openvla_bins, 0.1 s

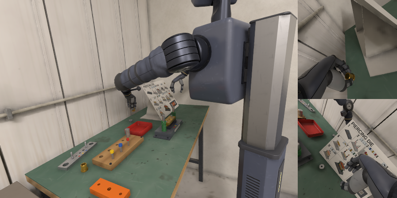R 226 -63 1119, 8 97 22, -97 3 22, 39, tips 15 20 124, 21 74 125, 4 74 126, -12 75 122, -28 76 109. L -124 72 1137, 8 97 22, -20 23 -95, 15, tips 16 -31 125, 21 -61 125, 4 -61 126, -13 -55 121, -28 -56 109. Base. Camera 1206, -8 -97 -21

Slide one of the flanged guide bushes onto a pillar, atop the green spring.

128 128 128 128 128 128 103 128 128 128 128 128 128 128 128 128 128 128 128 128 128 128 128 110 123 128 134 130 2 128 128 128 128 128 128 128 128 128 128 128 128 128 128 128 128 128 128
